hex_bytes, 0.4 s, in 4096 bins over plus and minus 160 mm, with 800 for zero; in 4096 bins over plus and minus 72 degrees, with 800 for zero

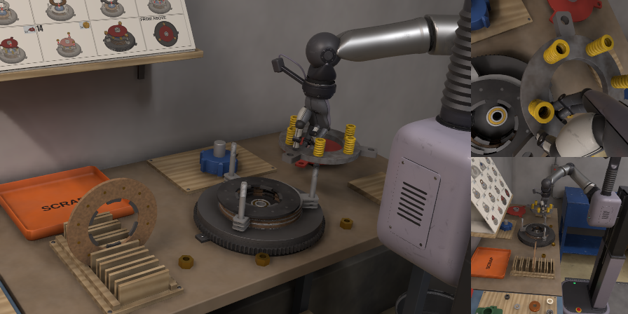R 163 507 1179, -42 80 -44, 55 61 58, 17, tips 12 34 100, 19 66 105, 5 61 106, -8 36 47. Base. Camera 676, 3 41 91, 100 -8 0

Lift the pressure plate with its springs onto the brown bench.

7AEA6C68B7FB8848B1F9E800800800800800800800800800800800800800800800
